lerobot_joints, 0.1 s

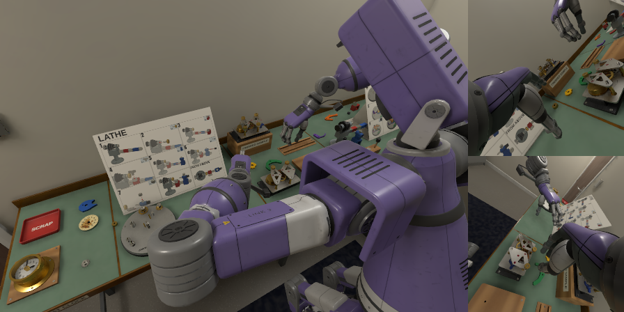R joints 149 32 -131 112 -42 29 140, 435 -11 178, 0 0 -100, 9 100 0, 21, tips 15 29 125, 24 65 126, 6 65 125, -10 40 66. L joints 15 97 -22 139 -14 -20 89, 420 216 119, 41 -19 -89, -74 49 -45, 96, tips 15 12 123, 24 -105 124, 6 -106 125, -10 -40 66. Torso joints 445. Base. Camera -72 507 713, 66 -34 -67, -46 -89 0
{"right_j1.pos": 148.8, "right_j2.pos": 31.8, "right_j3.pos": -130.6, "right_j4.pos": 111.6, "right_j5.pos": -42.3, "right_j6.pos": 29.4, "right_j7.pos": 140.3, "right_grip.pos": 22, "right_thumb_x.pos": 14.6, "right_thumb_y.pos": 28.7, "right_thumb_z.pos": 124.6, "right_index_x.pos": 23.8, "right_index_y.pos": 65.0, "right_index_z.pos": 125.9, "right_middle_x.pos": 6.3, "right_middle_y.pos": 65.3, "right_middle_z.pos": 125.3, "right_ring_x.pos": -9.8, "right_ring_y.pos": 40.3, "right_ring_z.pos": 66.2, "left_j1.pos": 15.4, "left_j2.pos": 96.8, "left_j3.pos": -22.3, "left_j4.pos": 138.8, "left_j5.pos": -13.6, "left_j6.pos": -20.3, "left_j7.pos": 89.3, "left_grip.pos": 100, "left_thumb_x.pos": 15.1, "left_thumb_y.pos": 12.3, "left_thumb_z.pos": 123.0, "left_index_x.pos": 23.9, "left_index_y.pos": -105.4, "left_index_z.pos": 124.3, "left_middle_x.pos": 6.1, "left_middle_y.pos": -106.2, "left_middle_z.pos": 125.3, "left_ring_x.pos": -9.8, "left_ring_y.pos": -39.9, "left_ring_z.pos": 65.9, "t1.pos": 444.8, "forward.pos": 0.0, "left.pos": 0.0, "turn_left.pos": 0.0}

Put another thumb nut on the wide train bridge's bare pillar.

{"right_j1.pos": 149.6, "right_j2.pos": 32.3, "right_j3.pos": -131.0, "right_j4.pos": 112.8, "right_j5.pos": -42.6, "right_j6.pos": 28.9, "right_j7.pos": 140.7, "right_grip.pos": 22, "right_thumb_x.pos": 14.6, "right_thumb_y.pos": 28.8, "right_thumb_z.pos": 124.7, "right_index_x.pos": 24.0, "right_index_y.pos": 65.7, "right_index_z.pos": 125.5, "right_middle_x.pos": 6.3, "right_middle_y.pos": 65.3, "right_middle_z.pos": 125.4, "right_ring_x.pos": -9.8, "right_ring_y.pos": 40.3, "right_ring_z.pos": 66.3, "left_j1.pos": 17.4, "left_j2.pos": 97.6, "left_j3.pos": -24.7, "left_j4.pos": 139.8, "left_j5.pos": -15.7, "left_j6.pos": -21.1, "left_j7.pos": 91.4, "left_grip.pos": 100, "left_thumb_x.pos": 15.0, "left_thumb_y.pos": 12.0, "left_thumb_z.pos": 123.1, "left_index_x.pos": 23.5, "left_index_y.pos": -105.6, "left_index_z.pos": 124.3, "left_middle_x.pos": 5.5, "left_middle_y.pos": -106.2, "left_middle_z.pos": 125.3, "left_ring_x.pos": -9.8, "left_ring_y.pos": -39.9, "left_ring_z.pos": 65.8, "t1.pos": 444.8, "forward.pos": -22.8, "left.pos": -10.0, "turn_left.pos": -0.1}
